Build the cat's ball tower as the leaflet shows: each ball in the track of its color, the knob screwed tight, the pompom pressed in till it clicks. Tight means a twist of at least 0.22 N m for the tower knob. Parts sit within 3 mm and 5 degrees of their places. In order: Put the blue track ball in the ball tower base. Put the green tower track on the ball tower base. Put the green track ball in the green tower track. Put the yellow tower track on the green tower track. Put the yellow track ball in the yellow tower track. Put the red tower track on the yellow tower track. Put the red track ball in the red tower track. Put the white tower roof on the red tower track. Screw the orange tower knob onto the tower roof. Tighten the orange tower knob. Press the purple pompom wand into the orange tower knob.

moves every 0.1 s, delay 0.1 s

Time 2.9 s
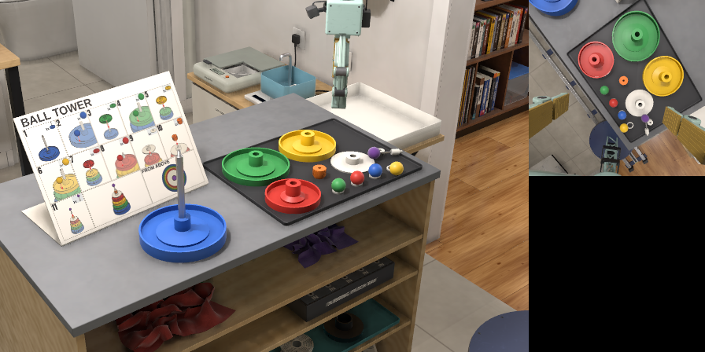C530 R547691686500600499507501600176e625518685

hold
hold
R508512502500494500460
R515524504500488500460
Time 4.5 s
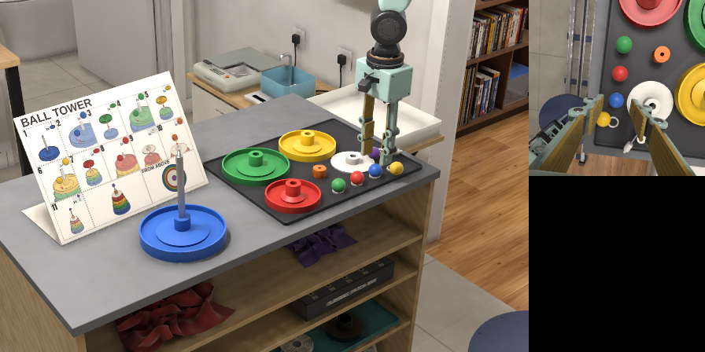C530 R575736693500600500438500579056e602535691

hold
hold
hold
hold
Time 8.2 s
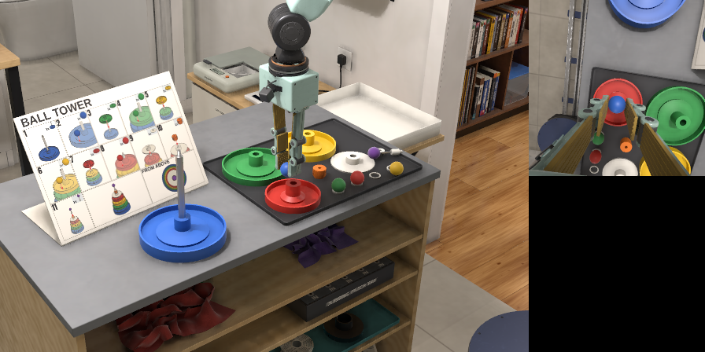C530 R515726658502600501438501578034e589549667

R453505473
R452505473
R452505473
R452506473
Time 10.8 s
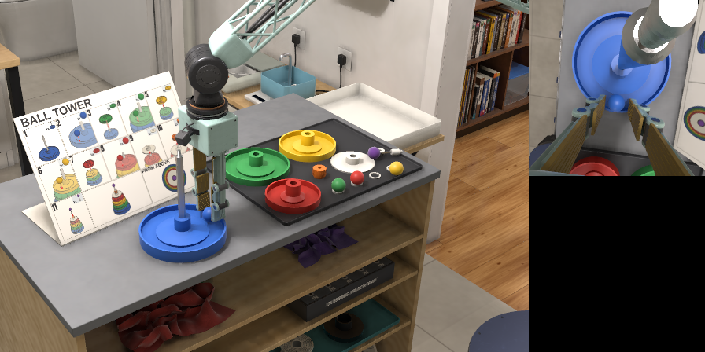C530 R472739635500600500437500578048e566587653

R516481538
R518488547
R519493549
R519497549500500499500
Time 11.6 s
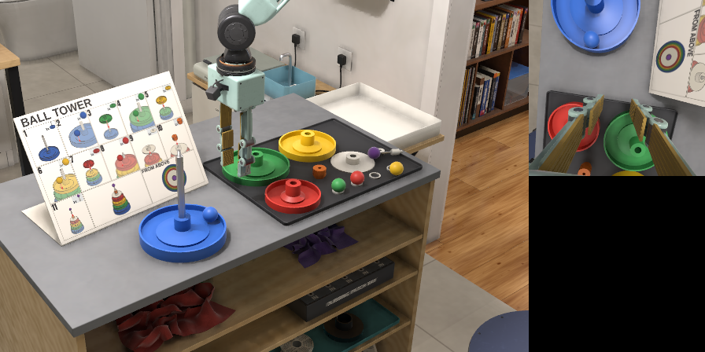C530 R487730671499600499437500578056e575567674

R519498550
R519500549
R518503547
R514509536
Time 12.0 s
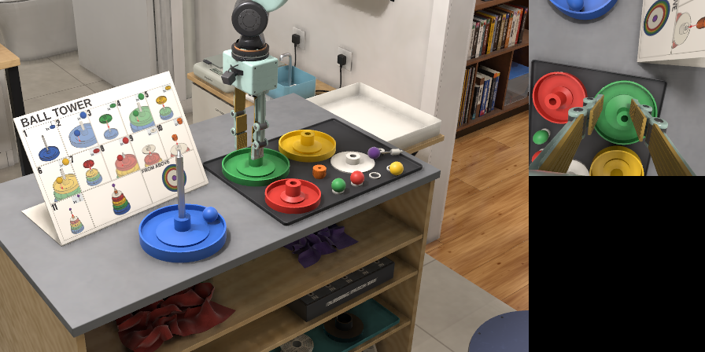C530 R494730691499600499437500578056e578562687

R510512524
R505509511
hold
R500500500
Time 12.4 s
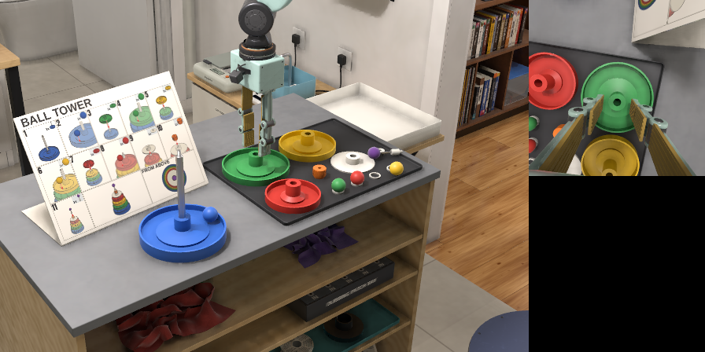C530 R498733700500600499437501578056e578562694

hold
hold
hold
hold
hold
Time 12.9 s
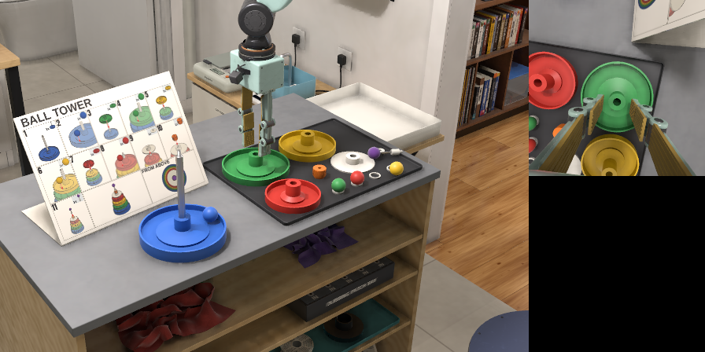C530 R498733700500600500437500578056e578562694

hold
R499509499
R499519499
R500525500
R500521500
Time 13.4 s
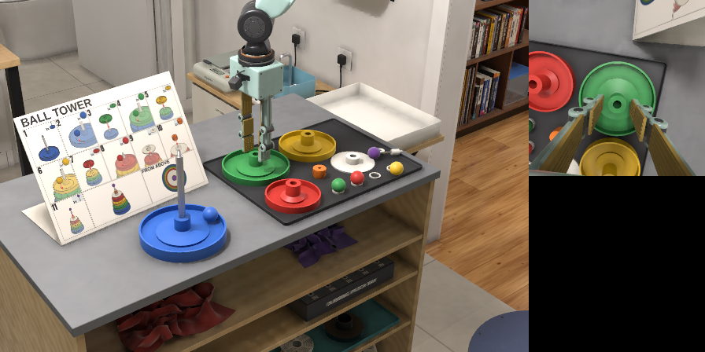C530 R498739700501600500437500578056e576565694

R500511500
hold
hold
R500499500500500500460
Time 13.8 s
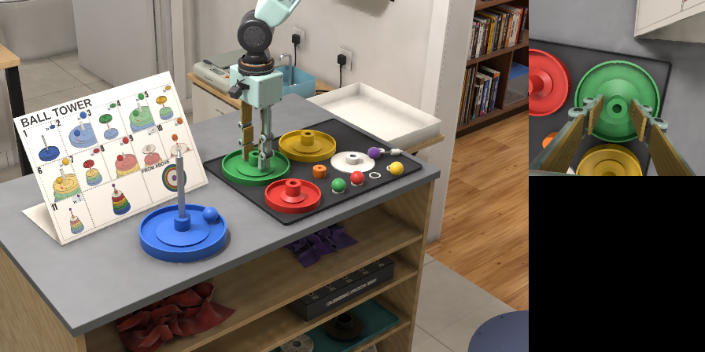C530 R498743700500600500437500578056e574569694

R500500500500500500460
R500500500500500500460
hold
R500500500500500500460
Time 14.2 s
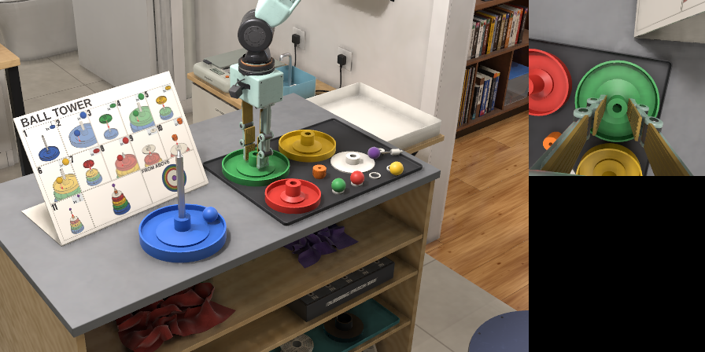C530 R498743700500600500437500578038e574568694

R500501500500500500490
R500501500500500500490
R500501500500500500490
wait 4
R499487498
R497473495
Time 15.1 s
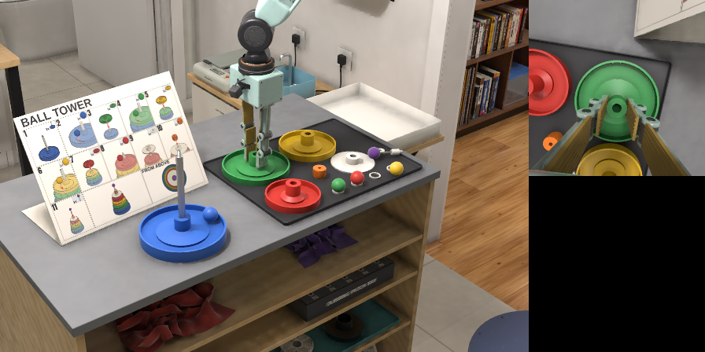C530 R498743700500600500437500578037e574568694

R493459487
R488456478
R485457470
R483460467
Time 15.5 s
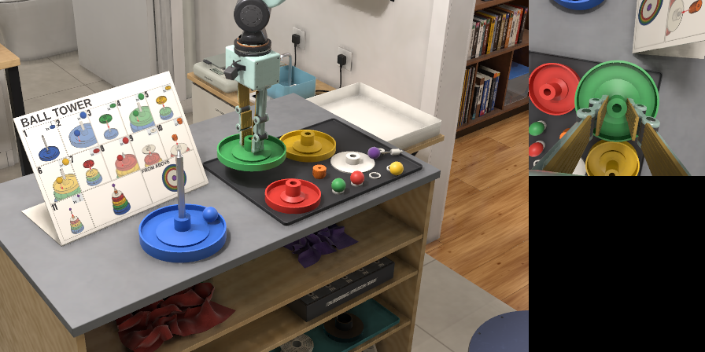C530 R494726693500600500437500578037e579561690

R481464464
R481466464
R481466463
R480465464
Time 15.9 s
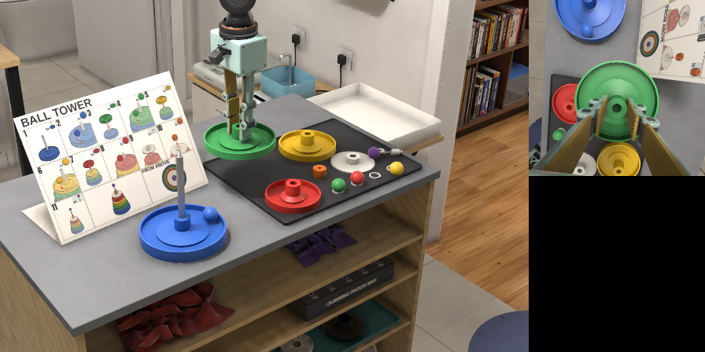C530 R487711679501600501438500578037e581557681

R480465463
R481465463
R481466463
R480467462
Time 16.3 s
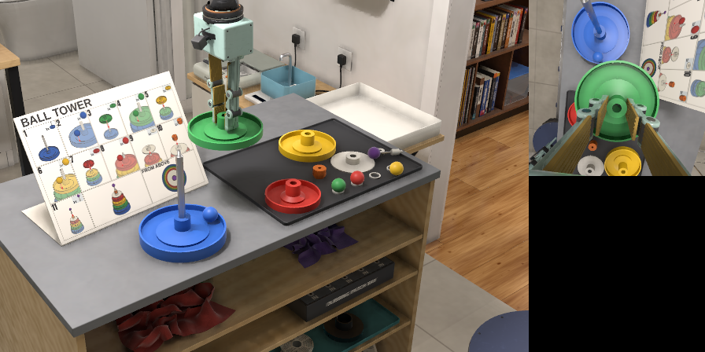C530 R479696663501600501438500578037e582556673

R479471460
R478477458
R476485455
R475492453
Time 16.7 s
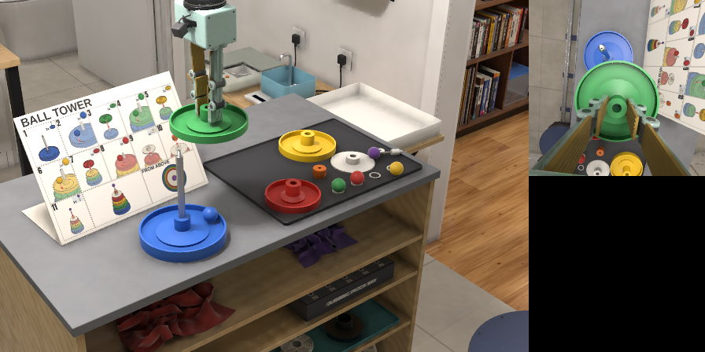C530 R470685647501600501438500578037e581560664

R474499452
R475503453
R479505461
R484504470
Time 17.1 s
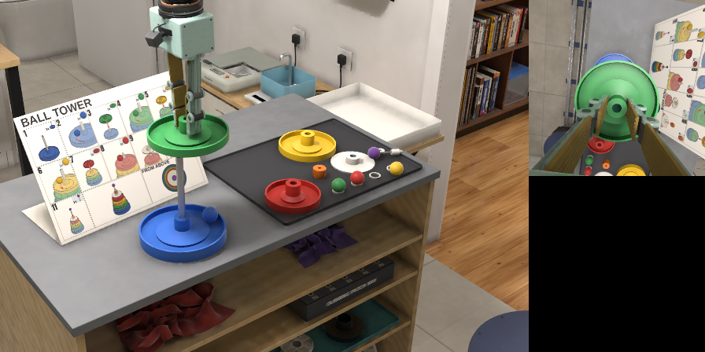C530 R460683627501600501437500578037e573574653

R491502484
hold
hold
hold
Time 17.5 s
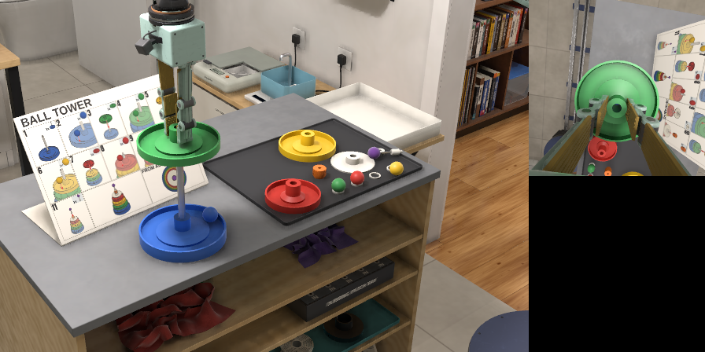C530 R457684621500600500437500578037e570581648

hold
hold
R500510500
R500520500
R499527500
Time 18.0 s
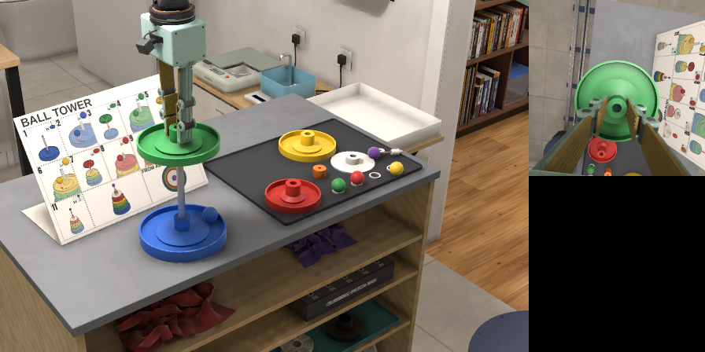C530 R457685621500600500437500578037e570581649

R500526500
R500533500
R500543500
R500550500
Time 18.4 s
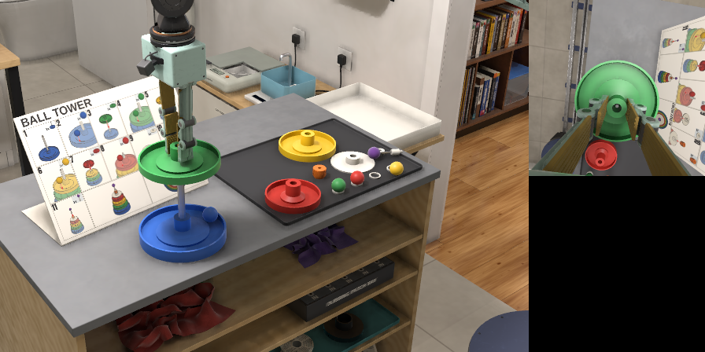C530 R457697621501600500437500578037e568585648

R500549500
R500546500
R500545500
R500535500
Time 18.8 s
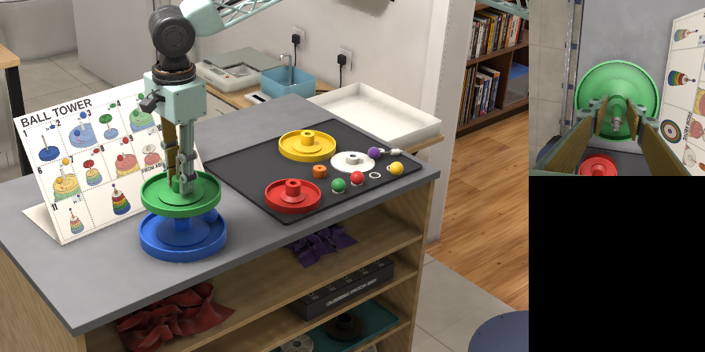C530 R457718621501600500437501578037e565594647

R500524500500500501519
R500511500
hold
hold
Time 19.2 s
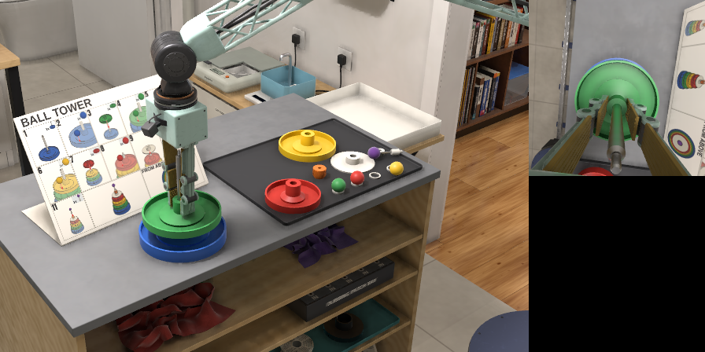C530 R457729621501600500437500578038e563599647

hold
hold
hold
hold
R509493507
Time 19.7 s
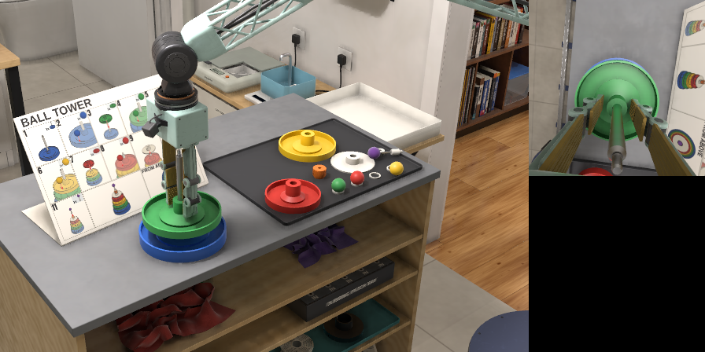C530 R457729621500600500437500578056e563598647

R520486515
R533484525
R542490531
R548498532
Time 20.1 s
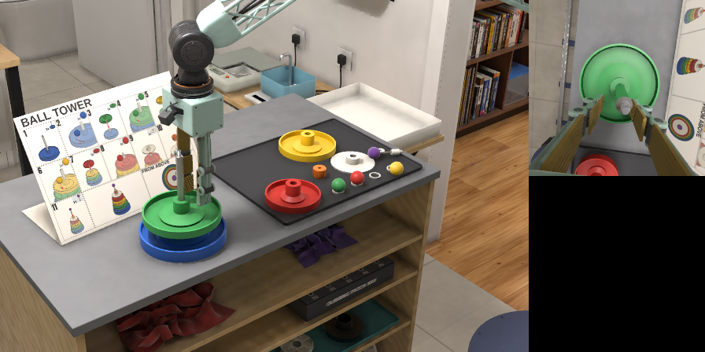C530 R467725628499600500437499578056e567586650

R550499530
R550502527
R551504527
R552504527
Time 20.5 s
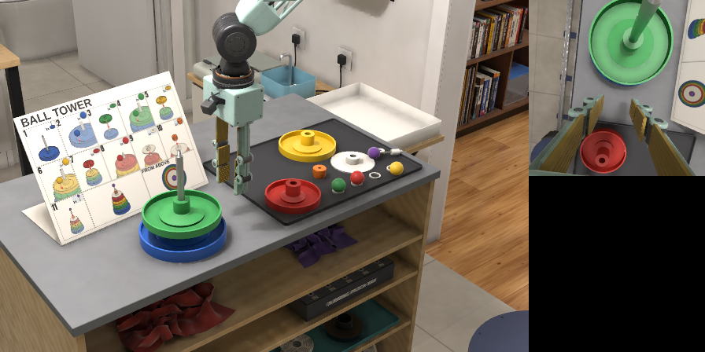C530 R487725641498600499437499578056e577567657

R552505526
R552505526
R551505527
R551505527
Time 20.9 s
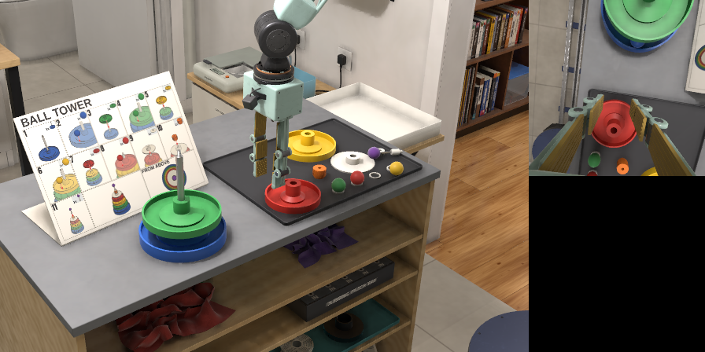C530 R509727652498600499437499578056e585554663

R551505526
R551505525
R551505526
R551506526
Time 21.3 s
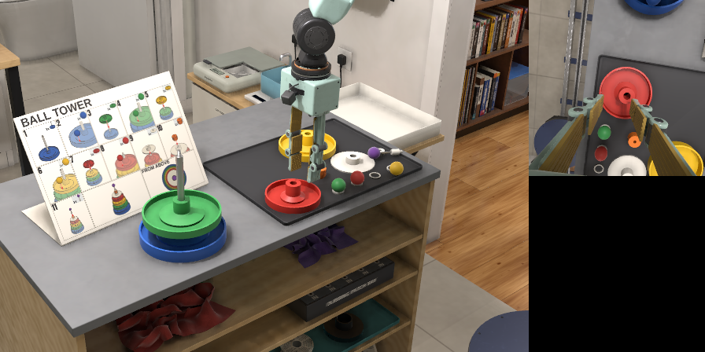C530 R530729663498600499437499578056e592545669

R549509525
R538513520
R526516513
R513512507
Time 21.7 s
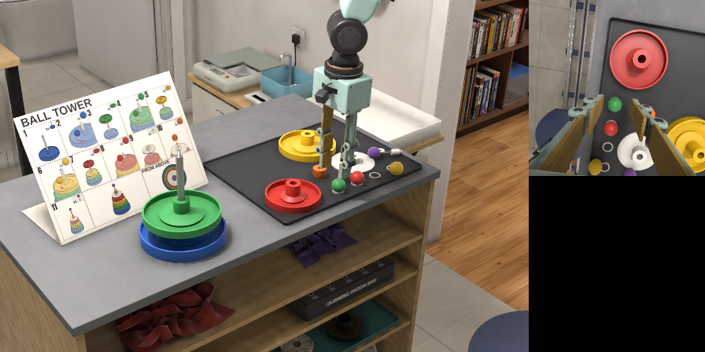C530 R548734672498600499437499578056e596540675

hold
R500500500
hold
hold
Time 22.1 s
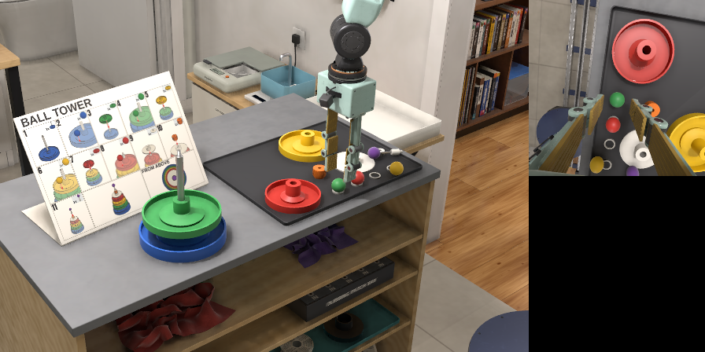C530 R550736673500600500437500578056e595542676

hold
R499509500
R499518500
R499523500
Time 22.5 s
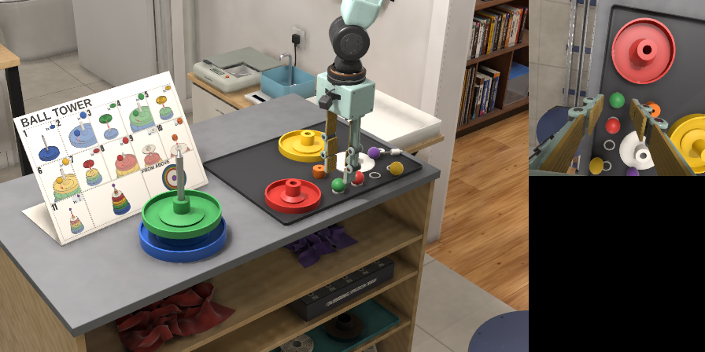C530 R550738673500600500437500578056e594543676

R501519500
R501511500
hold
hold
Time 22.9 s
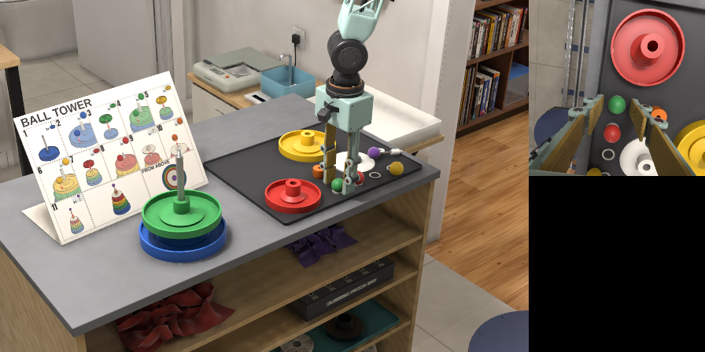C530 R550745673500600500437500578056e588549675

R500499500500500500460
R500500500500500500460
R500500500500500500460
R500500500500500500460
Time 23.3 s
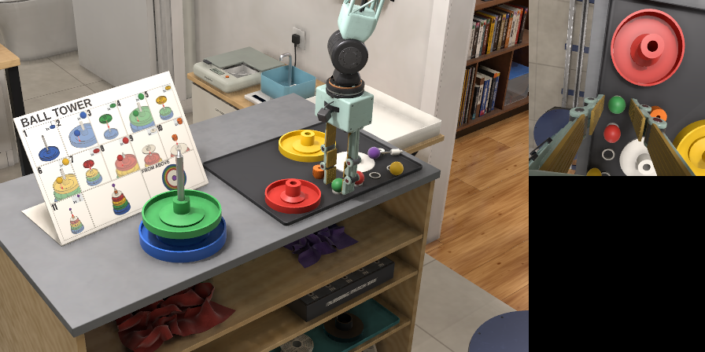C530 R550745673500600500437500578047e589549675

R500500500500500500460
hold
hold
hold
R498487499
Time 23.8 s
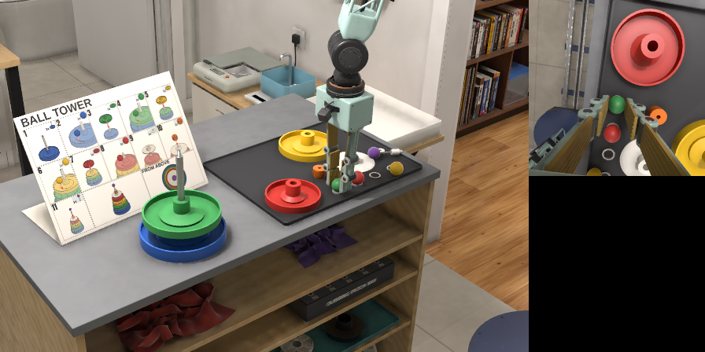C530 R550745673500600500437500578034e589549675

R494473497
R485463492
R473465486
R462473481
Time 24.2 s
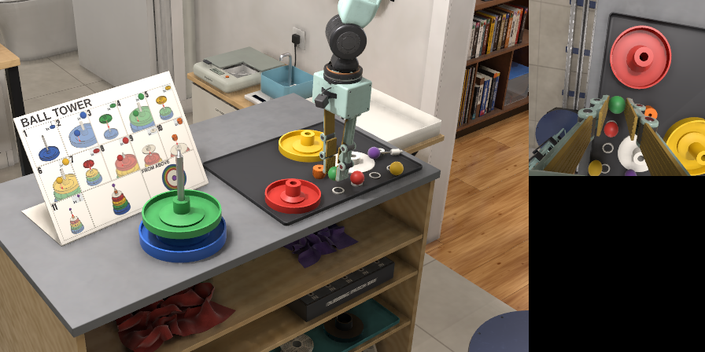C530 R546734671499600500437500578034e594542675

R456482477
R452490476
R452493475
R452494475
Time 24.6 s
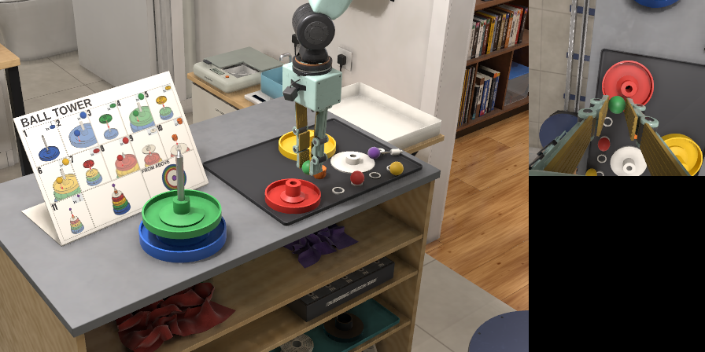C530 R528726662502600501438501578034e594543670

R451495475
R452495476
R452494476
R453494475
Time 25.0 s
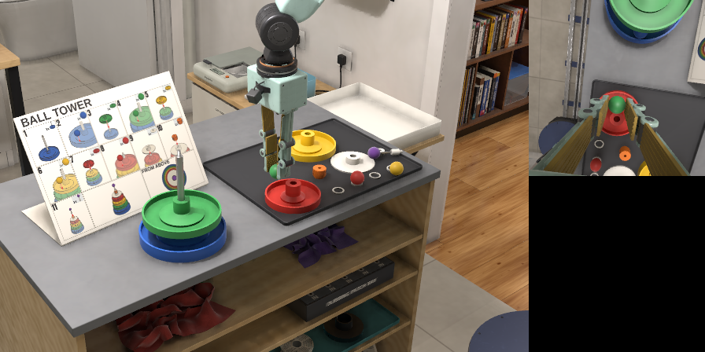C530 R508723652502600501437501578034e587551664

R452494475
R452495475
R452495475
R453497476
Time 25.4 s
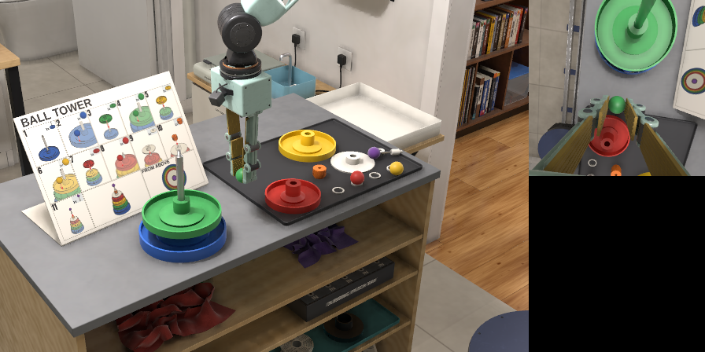C530 R489720641502600501437501578034e580562658

R454499477
R463506482
R475512487
R487511493
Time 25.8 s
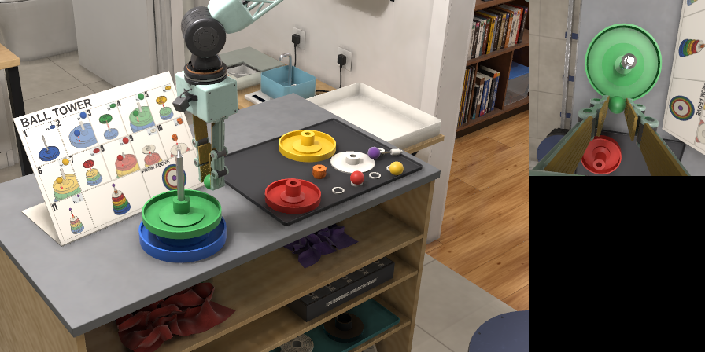C530 R472721633503600501437501578034e572577653

hold
hold
hold
hold
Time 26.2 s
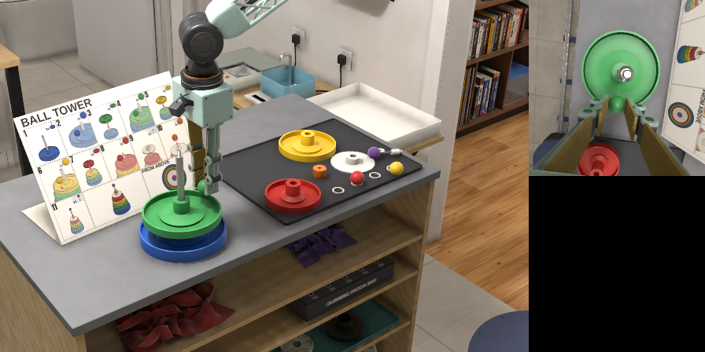C530 R470722632500600500437500578034e570579653

hold
R500507500
R500515500
R500519500
R500516500500500501514
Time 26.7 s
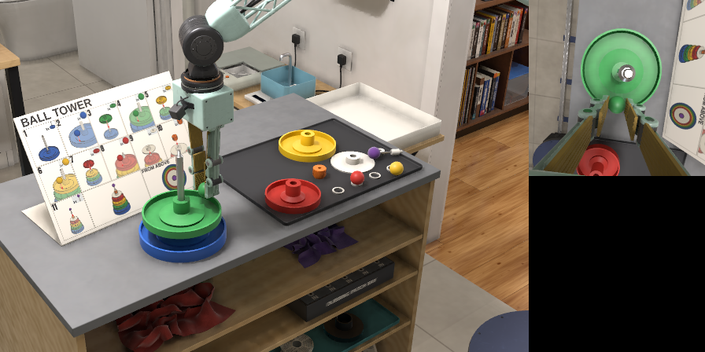C530 R470725632500600500437500578034e569581653

R500509500
hold
hold
hold
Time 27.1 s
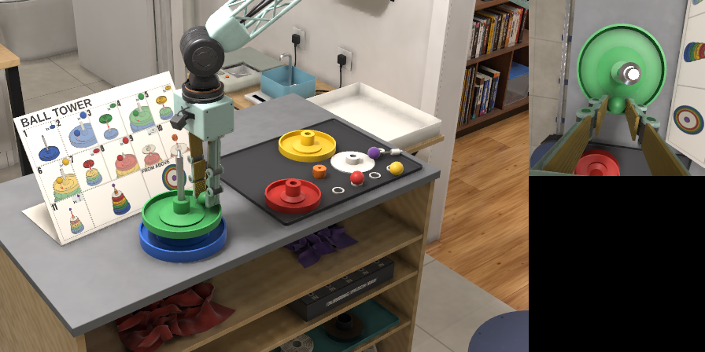C530 R470730632500600500437500578044e568583652

hold
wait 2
R504488506500500500508
R509477514
R518475529
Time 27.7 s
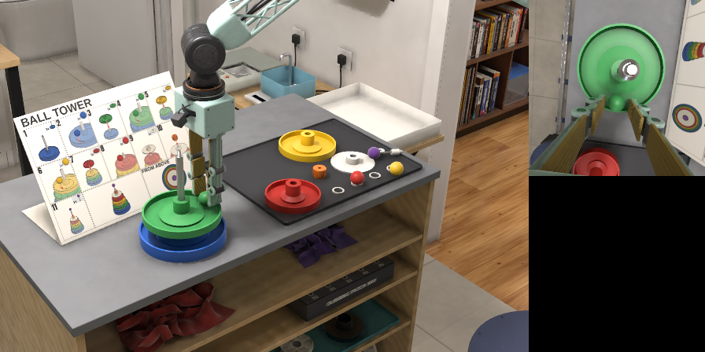C530 R471727633499600500437499578054e569581653

R526486541
R531497549
R532500550
R531504549500500498500
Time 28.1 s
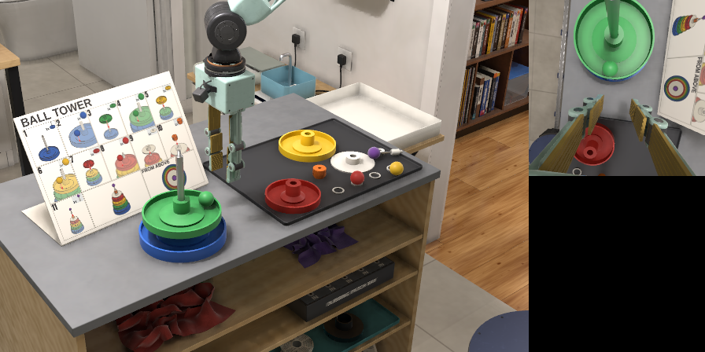C530 R482722650498600500437499578056e576567662

R532505549
R532504549
R531504549
R531504549
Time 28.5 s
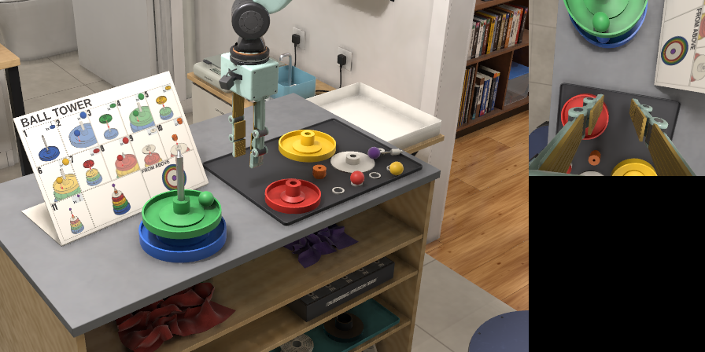C530 R495724670499600499437500578056e581558674

R531504549
R532504549
R532505549
R531504549
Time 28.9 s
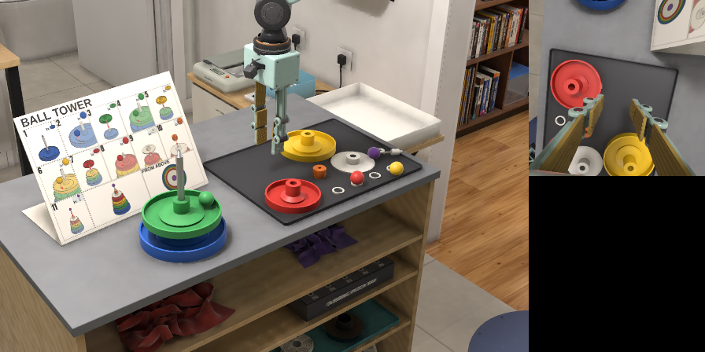C530 R508726691499600499437500578056e585552687

R531503549
R531504549
R532505549
R531506548
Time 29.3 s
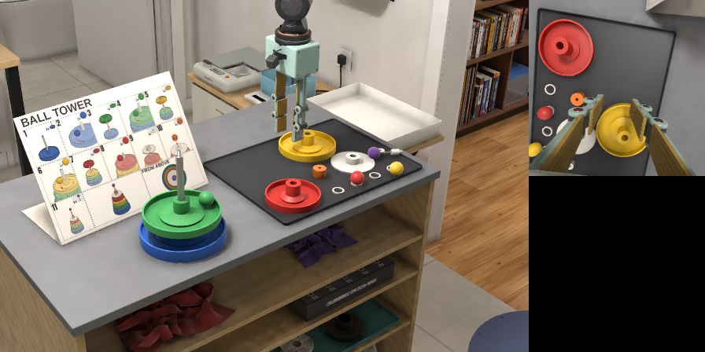C530 R521727711499600499437500578056e590548700

R530508546
R523513536
R516516525
R508512512
